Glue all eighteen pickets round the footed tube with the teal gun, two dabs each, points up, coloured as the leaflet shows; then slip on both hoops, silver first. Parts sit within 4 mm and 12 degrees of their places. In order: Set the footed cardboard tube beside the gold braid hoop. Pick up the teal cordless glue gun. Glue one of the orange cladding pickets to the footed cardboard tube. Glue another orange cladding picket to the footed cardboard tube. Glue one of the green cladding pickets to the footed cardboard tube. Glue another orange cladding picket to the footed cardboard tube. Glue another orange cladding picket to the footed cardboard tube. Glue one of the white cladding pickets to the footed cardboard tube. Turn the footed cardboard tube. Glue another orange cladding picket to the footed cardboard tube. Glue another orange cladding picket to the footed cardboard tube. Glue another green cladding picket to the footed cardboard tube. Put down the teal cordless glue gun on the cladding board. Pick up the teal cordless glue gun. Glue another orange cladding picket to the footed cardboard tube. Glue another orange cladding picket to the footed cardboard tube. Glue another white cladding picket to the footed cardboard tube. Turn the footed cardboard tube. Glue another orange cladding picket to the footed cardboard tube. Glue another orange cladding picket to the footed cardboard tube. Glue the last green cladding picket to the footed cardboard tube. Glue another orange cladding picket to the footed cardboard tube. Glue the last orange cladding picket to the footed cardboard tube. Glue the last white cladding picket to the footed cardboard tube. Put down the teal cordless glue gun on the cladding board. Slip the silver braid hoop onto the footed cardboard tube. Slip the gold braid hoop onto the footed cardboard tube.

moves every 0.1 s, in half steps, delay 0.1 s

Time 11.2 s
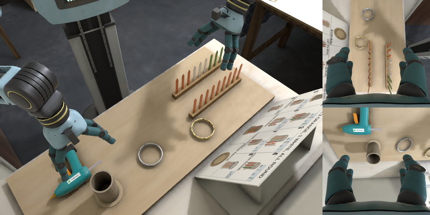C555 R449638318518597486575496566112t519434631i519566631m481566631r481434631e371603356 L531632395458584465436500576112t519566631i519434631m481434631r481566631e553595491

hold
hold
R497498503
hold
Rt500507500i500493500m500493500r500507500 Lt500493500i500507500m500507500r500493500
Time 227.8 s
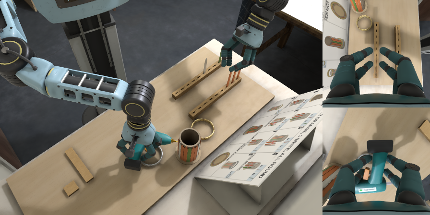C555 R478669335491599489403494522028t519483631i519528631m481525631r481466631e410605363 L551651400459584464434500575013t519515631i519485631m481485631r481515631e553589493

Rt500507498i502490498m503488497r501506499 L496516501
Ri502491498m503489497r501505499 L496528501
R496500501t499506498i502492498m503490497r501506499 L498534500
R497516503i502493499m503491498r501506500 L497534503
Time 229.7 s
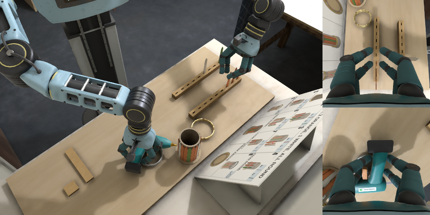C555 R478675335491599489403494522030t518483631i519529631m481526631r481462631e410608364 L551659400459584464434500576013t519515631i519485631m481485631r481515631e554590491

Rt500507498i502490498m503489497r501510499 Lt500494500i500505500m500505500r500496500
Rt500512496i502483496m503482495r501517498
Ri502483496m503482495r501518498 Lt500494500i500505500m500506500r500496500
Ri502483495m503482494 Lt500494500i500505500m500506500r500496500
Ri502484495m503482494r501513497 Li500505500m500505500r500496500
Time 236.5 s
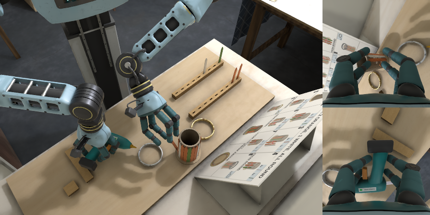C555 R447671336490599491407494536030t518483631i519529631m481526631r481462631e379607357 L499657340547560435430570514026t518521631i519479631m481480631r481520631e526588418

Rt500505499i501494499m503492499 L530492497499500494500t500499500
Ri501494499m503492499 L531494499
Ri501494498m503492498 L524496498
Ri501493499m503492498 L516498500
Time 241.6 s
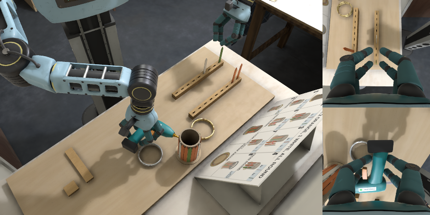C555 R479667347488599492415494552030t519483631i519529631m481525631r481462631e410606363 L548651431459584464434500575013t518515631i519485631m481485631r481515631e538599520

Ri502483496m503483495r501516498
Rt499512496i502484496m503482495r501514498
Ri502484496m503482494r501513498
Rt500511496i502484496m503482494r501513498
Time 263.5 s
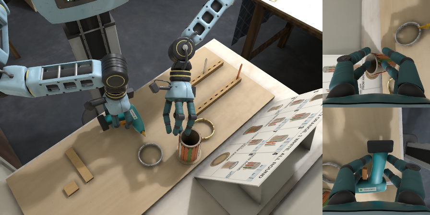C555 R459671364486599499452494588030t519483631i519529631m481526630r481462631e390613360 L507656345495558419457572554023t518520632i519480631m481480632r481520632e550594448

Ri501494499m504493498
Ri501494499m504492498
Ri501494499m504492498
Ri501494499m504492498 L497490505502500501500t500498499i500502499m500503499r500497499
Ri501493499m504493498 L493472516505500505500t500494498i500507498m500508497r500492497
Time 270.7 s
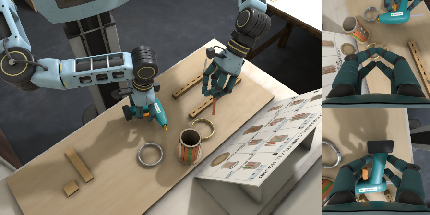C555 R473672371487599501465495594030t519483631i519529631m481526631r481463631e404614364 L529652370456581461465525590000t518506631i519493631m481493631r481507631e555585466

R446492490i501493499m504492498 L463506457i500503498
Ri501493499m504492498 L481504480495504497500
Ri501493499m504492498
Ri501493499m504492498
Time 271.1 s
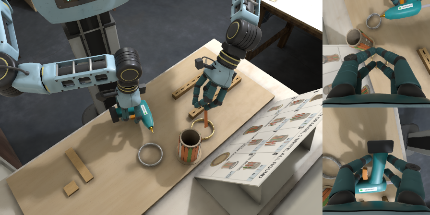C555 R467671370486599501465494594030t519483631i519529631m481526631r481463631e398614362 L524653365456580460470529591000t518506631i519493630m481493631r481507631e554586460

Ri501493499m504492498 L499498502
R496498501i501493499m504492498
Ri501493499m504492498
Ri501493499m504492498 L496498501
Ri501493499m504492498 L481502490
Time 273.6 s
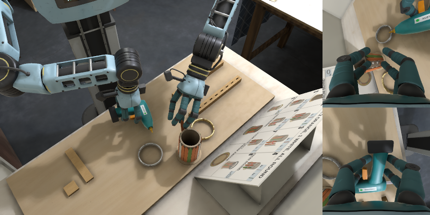C555 R467671370486599501465494594030t519483631i519529631m481526631r481462631e398615362 L507658354465566433476562574024t518520631i519480631m481480631r481520631e552586454

Ri501493499m504492498 L503490485
Ri501493499m504492498 L509492475
Ri501493499m504492498 L508494472
Ri501493499m504492498 L505496476
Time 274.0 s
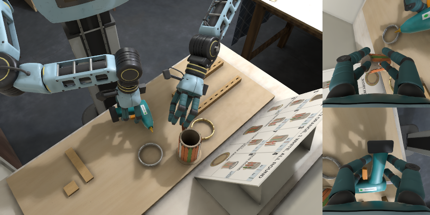C555 R467671370486599501465494594030t519483631i519529631m481526631r481462631e398615362 L508656351466558426479572566024t518520631i519480631m481480631r481520631e552589454

Ri501493499m504492498 L503496485
Ri501493499m504492498 L500496492
Ri501493499m504492498 L499496496
Ri501493499m504492498 L499498496
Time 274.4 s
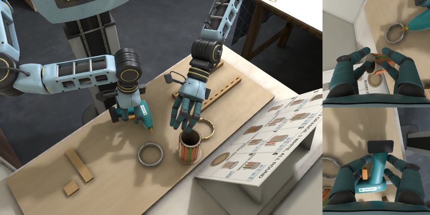C555 R467671370486599501465494594030t519483631i519529631m481526631r481462631e398615362 L509656348466558426479572566024t518520631i519480631m481480631r481520631e552587452

Ri501493499m504492498 L499500496
Ri501493499m504492498
Ri501493499m504492498
Ri501493499m504492498 L496498501
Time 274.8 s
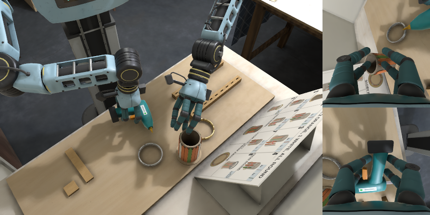C555 R467671370486599501465494594030t519483631i519529631m481526631r481462631e398615362 L509656347466558426479572566024t518520631i519480631m481480631r481520631e551587451

Ri501493499m504492498
Ri501493499m504492498
Ri501493499m504492498
Ri501493499m504492498
Ri501493499m504492498
Ri501493499m504492498 L495500503
Ri501493499m504492498
Ri501493499m504492498
Ri501493499m504492498
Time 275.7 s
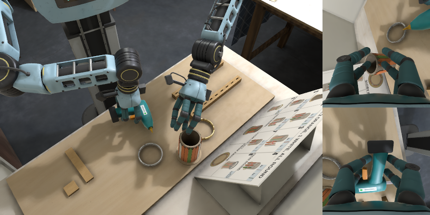C555 R467671370486599501465494594030t519483631i519529631m481526631r481462631e398615362 L509656347466558426479572566024t518520631i519480631m481480631r481520631e551587451

Ri501493499m504492498
Ri501493499m504492498
Ri501493499m504492498 L495492505502498500500t500497500i500503500m500503500r500497500
Ri501493499m504492498 L493476516507496503500t500496498i500506498m500506498r500494498
Ri501493499m503492498 L494462536514492507500t500496500i500505500m500505500r500495500e509482531
Ri501493499m503492498 L507462566521488512500t500497499i500504499m500505499r500495499e516490562
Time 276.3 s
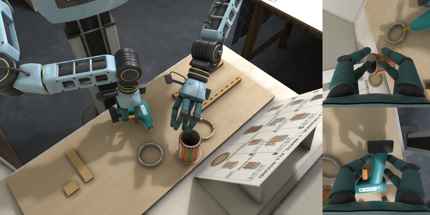C555 R467671370486599501465494594030t519483631i519529631m481526631r481462631e398615362 L509655348467559427478571567019t518517631i519482631m481482631r481518631e552586452

Ri501493499m503492498e502498500 L518472594528486516500t500501501i500499501m500500501r500500501
Ri501493499m503492498 L528486613531484519500t500499499i500502499m500502499r500498499
R505496503i501493499m503492498 L533494617533484519500t500500501i500500501m500499501r500501501
R526498506i501493499m503492498 L536500619533482519500t500498500i500503499m500503499r500497499
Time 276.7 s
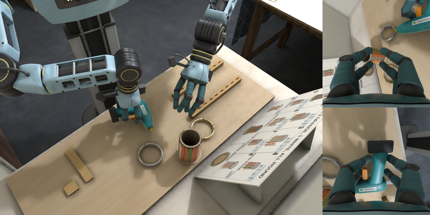C555 R467671370486599501465494594030t519483631i519529631m481526631r481462631e398615362 L512649362467566433467558574015t518516631i519485631m481485631r481515631e555584465

R554494510i501493499m503492498 L538500619535482519500t500496499i500507498m500508498r500492498
R583492514i501493499m503492498 L538500619536482521500t501500500i500499500m500499500r500501500
R603490517i501493499m503492498 L540502618536484521500t500501501i500498501
R612490515500500498500i501493499m503492498 L540502618536484521500t500502501
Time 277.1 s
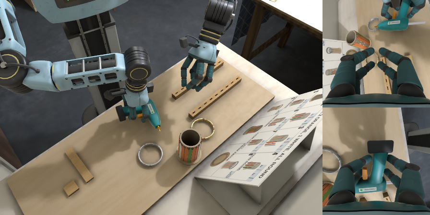C555 R474670371485599502465493594030t519483631i519529631m481526631r481462631e406614365 L519650382466575443452539579008t519513630i519489630m481490630r481510630e555587485

R604490505i501493498m503492497 L540502618535484519500i500498501
R570492482i501493498m503492497 L539502616535484519500
R533494466i501493498m503492498 L536502611533484517500
R507496470i501494498m503492498 L530502596530486516500
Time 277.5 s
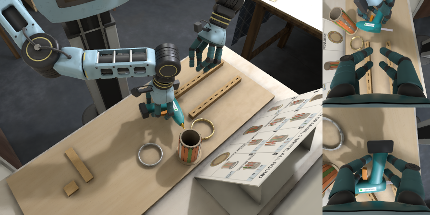C555 R493669371485599502466493594030t519483631i519529631m481526631r481462631e425609375 L527650405462581456440514579013t519515631i519485631m481485631r481515631e548593506

R498498484500500498500i501494499m503492498 L523502575523488511500
Ri501494499m503492498 L515502546516494507500
R498498500500500498500i501493499m503492498
R498496500i501493499m503492498
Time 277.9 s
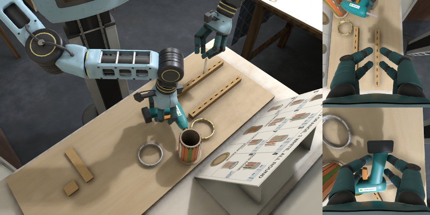C555 R494669368485599502466493594030t519483631i519529631m481526631r481462631e425609375 L531651416459583463434502576014t519515631i519485631m481485631r481515631e544595512

Ri501493499m503492498
Ri501493499m503492498
Rt500507498i502490498m504489497r500510499
Rt500511496i502484496m504483495r501517497
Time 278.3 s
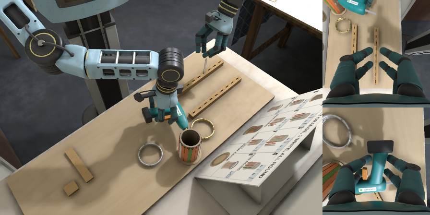C555 R494669368486599502466493594030t519483631i519529631m481526631r481462631e425609375 L532651417459584464435500576014t519515631i519485631m481485631r481515631e544594512

Ri502483495m504482494r501518497
Ri502483496m504482495r501516498
Rt500511496i502483496m504482494r501513498
Ri502483496m504482494r501512498
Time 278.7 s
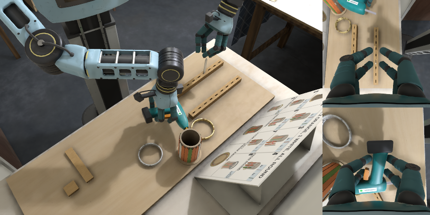C555 R494669368486599502466493594028t519484631i519528631m481525630r481466631e425609375 L532651417459584464435500576014t519515631i519485631m481485631r481515631e544594512

Ri502484496m504482494r501512498
Ri502484496m504482495r501512498
Rt500509498i502486497m504485496r501509499 L496502501
Rt499507498i502489498m504487497r501506499 L496510501
Ri502490498m504489497r500505499 L496520501
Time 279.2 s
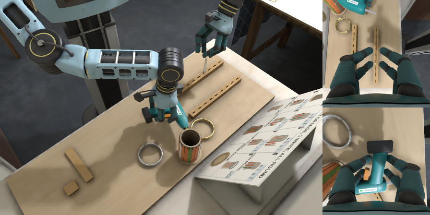C555 R494669368486599502466493594028t519483631i519528631m481525630r481466631e425609375 L532651417459584464435500576014t519515631i519485631m481485631r481515631e544594512

Rt500506498i502492498m504490497r500505499 L498530500e503506495
R498504500i502492499m504491498 L498534500
R499526502i502493498m504491498r500506499 L498532500
R499540502t500505498i502493498m504492498 L499524502
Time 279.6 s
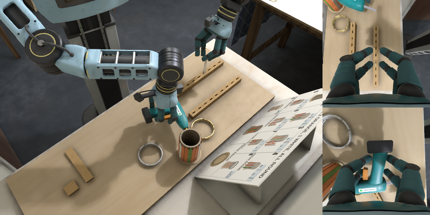C555 R494670368486599502466493594029t519483631i519528631m481525631r481463631e425609375 L532656417459584464435500576014t519515631i519485631m481485631r481515631e545595511

R497534503500502500500i502493499m504492498r500506500 L499514502
R496516501i502493499m504492498r500506500
R496502501i502493499m504492498 L496500501
Ri502493499m504492498
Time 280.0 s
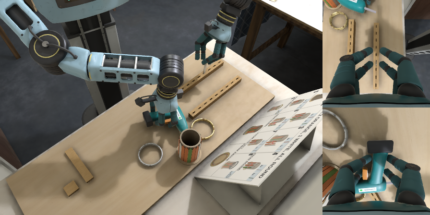C555 R494675368486599502466493594030t519483631i519529631m481526631r481462631e426611376 L532659417459584464435500576014t519515631i519485631m481485631r481515631e545595511

Rt500505499i502493499m504492499
Ri502494499m504492499
Ri502494499m504492498r500506500
Ri502493499m504492498 L498498500
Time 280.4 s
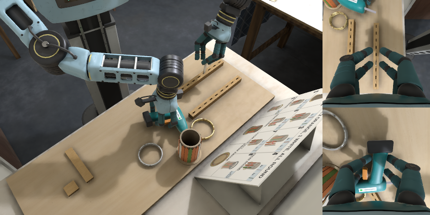C555 R494675368486599502466493594030t519483631i519529631m481526631r481462631e426611376 L532659417459584464435500576014t519515631i519485631m481485631r481515631e545595511

Ri502493499m504492498
Ri502493499m504492498
Ri502494499m504492498r500506499
Ri502494499m503492498
Ri502494499m503492498
Ri502493499m504492498 Lt500497500i500502500m500501500r500499500
Rt499509497i502487497m504486496r501513499 Lt500495500i500505500m500504500r500496500
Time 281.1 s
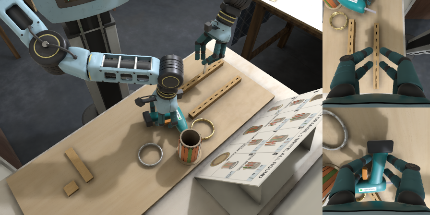C555 R494675368486599502466493594030t519483631i519529631m481526631r481462631e426611376 L532659417459584464435500576013t519515631i519485631m481485631r481515631e545595511

Rt499512495i502483495m504482494r501518497 Lt500495500
Ri502483495m504482494r501517497 Lt500495500i500505500m500504500r500496500
Ri502483496m504482494r501514498 Lt500495500i500505500m500504500r500496500
Rt500511496i502484495m504482494r501512498 Lt500495500i500505500m500504500r500496500
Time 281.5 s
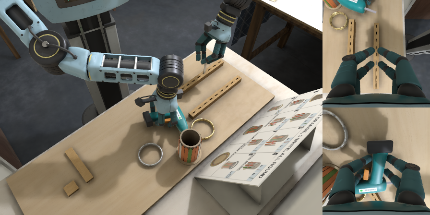C555 R494675368486599502466493594028t518483631i519528631m481525631r481466630e426611376 L532659417459584464435500576002t519509631i519490631m481489631r481511631e545595511

Ri502484495m504482494r501512498 Li500505500m500504500r500496500
Ri502484495m504482494r501512498 Lm500504501r500496501
Ri502484495m504482494r501512498 Lt500498499i500502499m500501500r500499500
Ri502484496m504482494r501512498 Lt500495498i500506497m500504498r500496498
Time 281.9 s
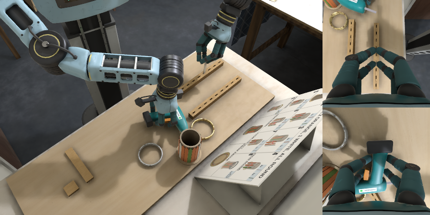C555 R494675368486599502466493594028t518483631i519528631m481525631r481466630e426611376 L532659417459584464435500576000t519506632i519493632m481492632r481508632e545595511

Ri502484496m504482494r501512498 L498498500
Ri502484496m504482494r501512498 Lt500495498i500507497m500505498r500495498
Rt500510497i502485497m504483495r501511499 Lt500495498m500505498r500495498
Rt500508498i502488497m504486496r500508499 L496480501
Rt500507498i502490498m504488497r500506499 L496458501
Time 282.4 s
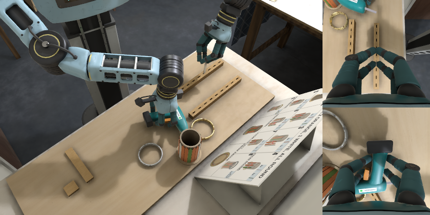C555 R494675368486599502466493594029t518483631i519528631m481525631r481465631e426611376 L532659417459584464435500576000t519505631i519493632m481493631r481507631e545595511

Rt500507498i502492498m504490497r500505499 L495436489496508499500t500496498
Rt500506498i502493498m503491497 L495430468491520498500i500506497
Ri502493499m503491498r500506500 L496448437489532496500
Ri502493499m503492498r500506500 L496476411487538495500
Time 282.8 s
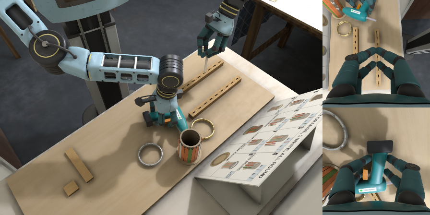C555 R494675368486599502466493594029t519483631i519528631m481525631r481463631e426611376 L532649414457583465440503580000t519505631i519493631m481493631r481507631e546594510

R490498519t500505499i502493499m503492498 L498500394485538495500t500497498
R479494542i502493499m503492498 L497510390484538493500
R446488541i502494499m503492498r500506499 L498512392484538493500i500505497e526464365
R409480517i502494498m503492498 L498512392482538494500i500505498
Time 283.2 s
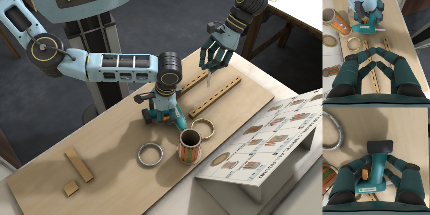C555 R491675373486599502466494594030t519483631i519529631m481526631r481462631e422613374 L531649394451582470463512592000t519506631i519493631m481493631r481507631e555586485

R390478493i502494498m503492498 L501512389482538494500
R393478482i502494498m503492498 L501514389482538494500t500497499
R425484485i502494499m503492498 L503516390484538493500i500505498
R459490493i502494499m503492498 L507516396484536493500
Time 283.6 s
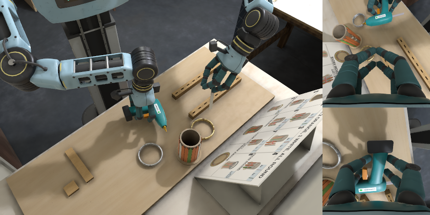C555 R475672371487599501466494594030t519483631i519529631m481526631r481462631e408614366 L532651377447581474483520596000t519506631i519493631m481493631r481507631e555584468

Ri502494499m503492498 L505514408484532493500
Ri502493499m503492498 L504512427487524495500e469520409
Ri502493499m503492498 L501508452491516496500t500498499i500504498e475510438
Ri502494499m503492498
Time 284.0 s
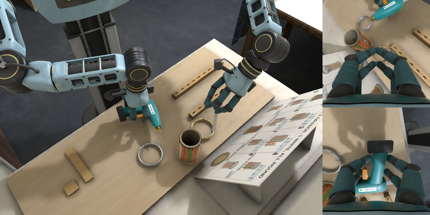C555 R473671371486599502466493594030t519483631i519529631m481526631r481462631e404614364 L533653361444580478503528596000t519506631i519493631m481493631r481507631e549588446

Ri502494499m503492498
Ri502494499m503493498
Ri502494499m503493498
Ri502494499m503492498
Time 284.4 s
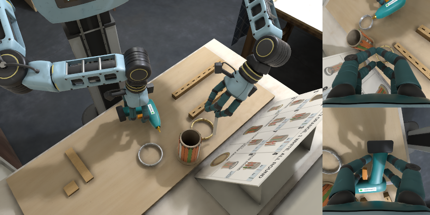C555 R473671371486599502466493594030t519483631i519529631m481526631r481462631e404614364 L533653360444580478504529596000t519506631i519493631m481493631r481507631e549588445

Ri502494499m503492498
Ri502494499m503492498 L496498501
Ri502494499m503492498 L481502496
Ri502494499m503492498 L459508491
Ri502494499m503492498 L433512487
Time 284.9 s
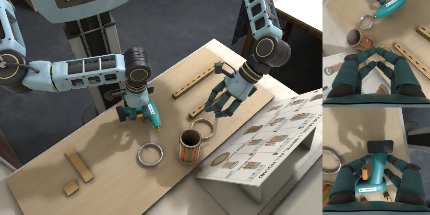C555 R473671371486599502466493594030t519483631i519529631m481526631r481462631e404614364 L532654359444580478504529596000t519506631i519493631m481493631r481507631e548589444

Ri502494499m503492498 L419514486
Ri502494499m503492498 L419512488
Ri502494499m503492498 L426510492
Ri502494499m503492498e500500500 L444508497e492498485
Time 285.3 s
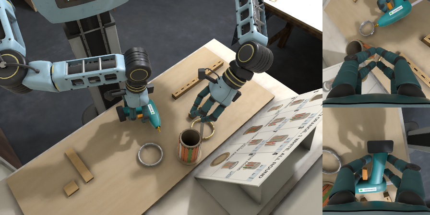C555 R472671371486599502466493594030t519483631i519529631m481526631r481462631e404614364 L519656357445580478504529596000t519506631i519493631m481493631r481507631e547589442

Ri502494499m503492498 L463506498i500503498e493498487
Ri502494499m503492498 L479504497e493500487
Ri502494499m503492498 L490504494e493504487
Ri502494499m503492498 L494506493
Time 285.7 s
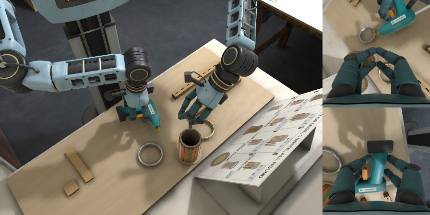C555 R473671371486599502466493594030t519483631i519529631m481526631r481462631e404614364 L513658356444580478504529596000t519506631i519493630m481493631r481507631e546589441

Ri502494499m503492498 L497508495
Ri502494499m503492498 L497506497
Ri502494499m503492498
Ri502494499m503492498 L499500502494500499500t500501499i500501499m500502498r500498498
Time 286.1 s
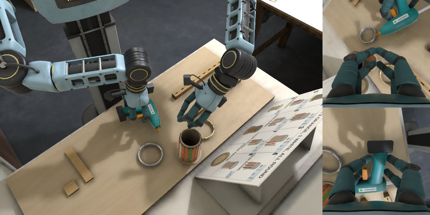C555 R473671371486599502466493594030t519483631i519529631m481526631r481462631e404614364 L513659355444580478504529596000t519506631i519493630m481493631r481507631e546589440

Ri502494499m503492498 L497496507485500499500t500509500i500493500m500495499r500505499
Ri502494499m503492498 L498496511473500500500t500516500i500486500m500489500r500511500
Ri502494499m504492498 L497494513463500500500t500515501i500486501m500488501r500512501
Ri502494499m504492498 L498494511455500502500t500509501
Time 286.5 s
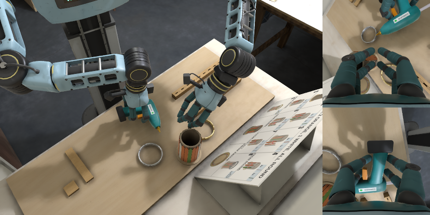C555 R472671371486599502466493594030t519483631i519529631m481526631r481462631e404614364 L513659355445578472504536593011t519514631i519487630m481489630r481511630e548590443

Ri502494499m504492498 L498492509451500503500t500502500i500496500
Ri502494499m504492498 L499492506451500503500i500499500
Ri502494499m504492498 L497490505453500501500
Ri502494499m504492498 L499490494463500500500i500501500
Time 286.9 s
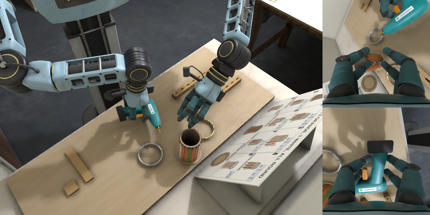C555 R473671371486599502466493594030t519483631i519529631m481526631r481462631e404614364 L513658356443567452503560580027t519522631i519478631m481480631r481520631e552594454

Ri502494499m504492498 L496490482t500499500
Ri502494499m504492498 L496492472e493506479
Ri502494499m504492498 L495494470t500499500i500501500e491502471
Ri502494499m504492498 L497496476e492502475
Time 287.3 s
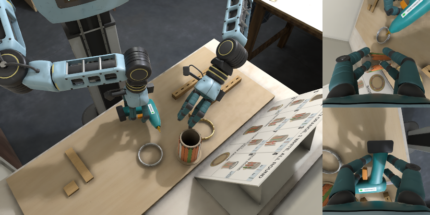C555 R473671371486599502466493594030t519483631i519529631m481526631r481462631e404614364 L513656353443559442503572570025t519521631i519479631m481480631r481520631e552598456

Ri502494499m504492498 L497496486e494504485
Ri502494499m504492498 L496498493e495502489
Ri502494499m504492498 L497498495e497500488
Ri502494499m504492498 L497498495
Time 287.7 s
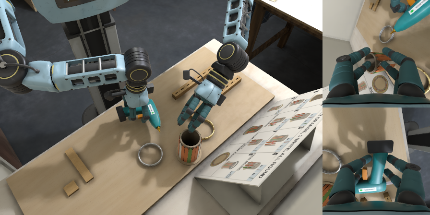C555 R473671371486599502466493594030t519483631i519529631m481526631r481462631e404614364 L513656350443558442503572570025t519520631i519480631m481480631r481520631e552598454

Ri502494499m504492498 L499498494
Ri502494499m504492498
Ri502494499m504492498
Ri502494499m504492498 L496498501
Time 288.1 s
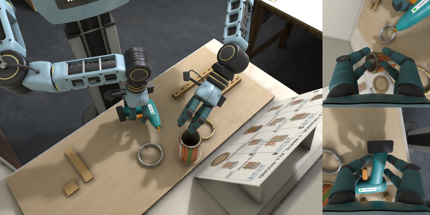C555 R473671371486599502466493594030t519483631i519529631m481526631r481462631e404615364 L513656349443558442503572570024t519520631i519480631m481480631r481520631e551598453

Ri502494499m504492498
Ri502494499m504492498
Ri502494499m504492498 Lt500503500i500497500m500497500r500503500
Ri502494499m504492498 L500482508508500500500t500513500i500487500m500487500r500514500
Ri502494499m504492498 L506460519522500499500t500512500r500513500
Ri502494499m504492498 L525454529534500498500i500491500r500509500
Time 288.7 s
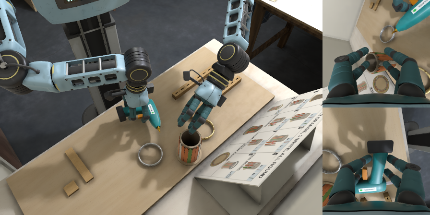C555 R473671371486599502466493594030t519483631i519529631m481526631r481462631e404615364 L513655349443560444503570571038t519528631i519473631m481473631r481527632e551597453

R496498501i502494499m504492498 L547466534543500498500
Ri502494499m504492498 L567484534547500497500e493468479
Ri502494499m504492498 L577496531549500497500e486474464
Ri502494499m504492498 L574500528547500497500e482478457
